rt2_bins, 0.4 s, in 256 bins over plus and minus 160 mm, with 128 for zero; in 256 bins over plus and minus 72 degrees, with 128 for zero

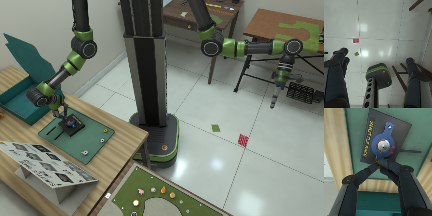R 336 -438 77, 0 0 -100, 97 -22 -1, 3, tips 0 -10 145, 12 11 147, -12 11 147. L 247 722 266, 7 15 -99, 89 -45 0, 126, tips 0 75 145, 12 -74 147, -12 -74 147. Base. Camera 1026 268 1022, -64 -10 -76, -13 99 -3

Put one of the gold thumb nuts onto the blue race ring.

0 127 128 122 128 128 128 255 128 128 128 128 128 128 128 128 128 128 128 128 128 128 128 0 128 128 128 128 128 128 128 128 128 128 128 128
